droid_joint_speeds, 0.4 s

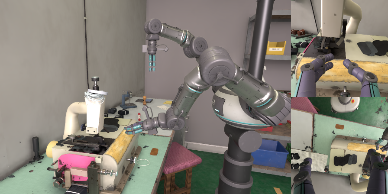R joints 145 -2 24 42 -12 -104 -72, 377 -106 393, 0 0 -100, 0 100 0, 83, tips 0 -50 96, 8 49 97, -8 49 97. L joints 128 13 23 114 2 53 63, 463 93 196, 93 -21 -31, -22 -97 1, 14, tips 0 11 95, 8 -14 96, -8 -14 96. Torso joints 283. Camera 425 767 466, -3 -97 -22, -100 2 2

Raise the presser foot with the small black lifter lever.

[0.00, 0.00, 0.00, 0.01, 0.00, 0.00, 0.00, 0.00, 0.000, 0.000, 0.000, 0.000, 0.000, 0.000, 0.000, 0.000, 0.000, -0.56, -0.22, 0.07, -0.84, -0.09, -0.12, 0.04, 0.92, 0.000, -0.010, 0.001, 0.000, 0.015, 0.000, 0.000, 0.015, 0.000, 0.000]
